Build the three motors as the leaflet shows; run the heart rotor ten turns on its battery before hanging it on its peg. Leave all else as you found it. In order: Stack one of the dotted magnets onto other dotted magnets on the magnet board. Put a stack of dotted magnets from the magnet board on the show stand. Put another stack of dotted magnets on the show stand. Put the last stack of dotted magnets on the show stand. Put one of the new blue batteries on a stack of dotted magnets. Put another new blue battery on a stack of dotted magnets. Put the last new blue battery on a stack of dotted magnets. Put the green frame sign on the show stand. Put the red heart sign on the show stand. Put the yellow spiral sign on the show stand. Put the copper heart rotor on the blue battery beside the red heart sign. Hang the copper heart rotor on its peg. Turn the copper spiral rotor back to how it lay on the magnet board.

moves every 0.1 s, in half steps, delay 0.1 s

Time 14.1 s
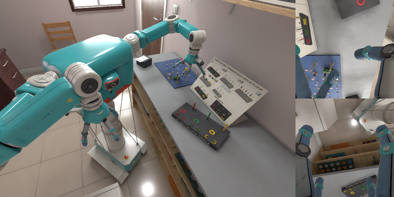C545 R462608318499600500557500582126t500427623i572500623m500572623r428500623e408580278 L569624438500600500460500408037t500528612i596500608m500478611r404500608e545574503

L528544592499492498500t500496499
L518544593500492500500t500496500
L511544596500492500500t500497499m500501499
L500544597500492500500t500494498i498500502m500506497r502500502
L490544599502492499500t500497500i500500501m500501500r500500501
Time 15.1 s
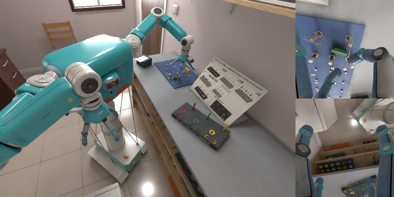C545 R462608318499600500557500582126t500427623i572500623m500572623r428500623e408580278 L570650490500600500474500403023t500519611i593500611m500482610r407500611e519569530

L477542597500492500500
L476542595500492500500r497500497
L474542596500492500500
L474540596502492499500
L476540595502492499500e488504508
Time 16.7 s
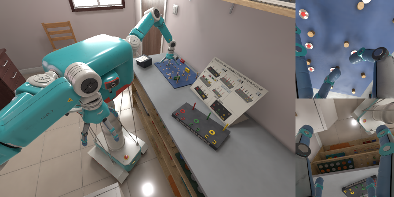C545 R462608318499600500557500582126t500427623i572500623m500572623r428500623e408580278 L555677548500600500490500401025t500519611i593500611m500481611r407500611e511569535

L500496500
L498496501
L498496501
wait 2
L497498499
L489494493
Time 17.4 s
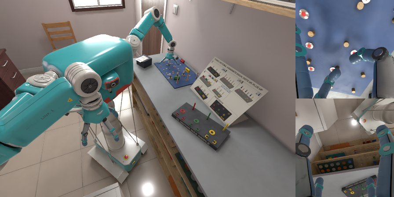C545 R462608318499600500557500582126t500427623i572500623m500572623r428500623e408580278 L555676548500600500490500400025t500519611i593500611m500481611r407500611e511568535

L481490488
L481490488
L483490489
hold
hold
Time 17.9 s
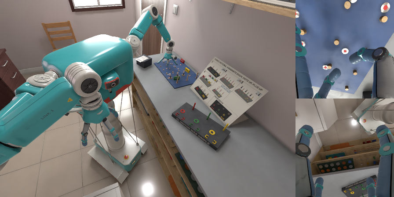C545 R462608318499600500557500582126t500427623i572500623m500572623r428500623e408580278 L551675545500600500490500400025t500519611i593500611m500481611r407500611e507566535

L500498500
hold
L498500501
L498512501
L498526501
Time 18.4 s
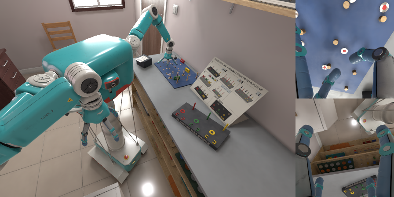C545 R462608318499600500557500582126t500427623i572500623m500572623r428500623e408580278 L551675545500600500490500400025t500519611i593500611m500481611r407500611e507566535

L499534503
L499536503
L498530501
L498522501
L501512502
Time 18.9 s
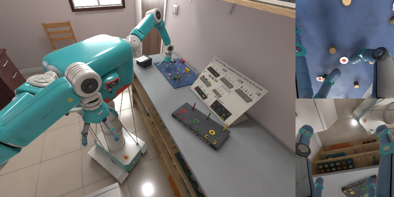C545 R462608318499600500557500582126t500427623i572500623m500572623r428500623e408580278 L551684545500600500490500400025t500519611i593500611m500481611r407500611e513570534

L500502500
hold
hold
hold
hold
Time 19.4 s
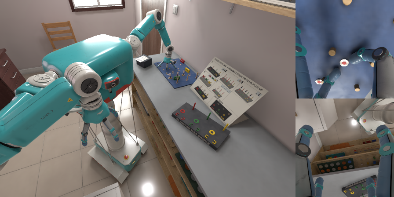C545 R462608318499600500557500582126t500427623i572500623m500572623r428500623e408580278 L551685545500600500490500400025t500519611i593500611m500481611r407500611e514571534

L498500501
hold
L500500500
L500500500
L500502500i502500499
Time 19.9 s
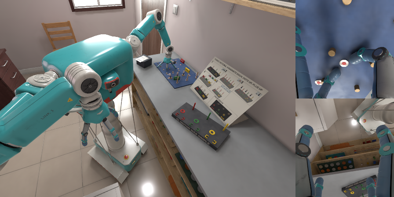C545 R462608318499600500557500582126t500427623i572500623m500572623r428500623e408580278 L551686545500600500490500400025t500519611i593500611m500481611r407500611e515571534

Li502500498
Li502500498
Li503500497
Li502500498
hold
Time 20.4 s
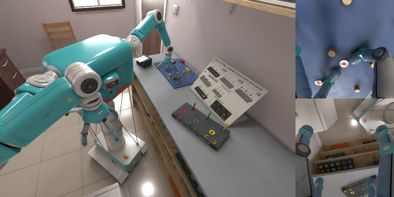C545 R462608318499600500557500582126t500427623i572500623m500572623r428500623e408580278 L551686545500600500490500400025t500519611i596500609m500481611r407500611e515572534

hold
Lt500498501m500502501r497500497
Lt500496500m500505500
hold
L498500501t500496500m500505500
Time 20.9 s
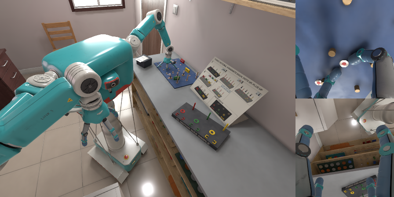C545 R462608318499600500557500582126t500427623i572500623m500572623r428500623e408580278 L551686545500600500490500400020t500516611i596500608m500483611r407500611e515572534

Lt500496501m500504501
Lm500504501
Lt500496500m500504500
Lt500496500m500505500
Lt500500499m500501499
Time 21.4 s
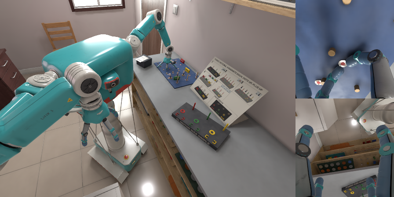C545 R462608318499600500557500582126t500427623i572500623m500572623r428500623e408580278 L551686545500600500490500400010t500512611i596500608m500489611r407500611e515572534

Lt500498498i498500502m500505497r498500498
Lt500496496i496500504m500508494r501500500
L500500500t500495497i495500504r503500502
Li495500504r504500503
Li495500504m500508495r503500502
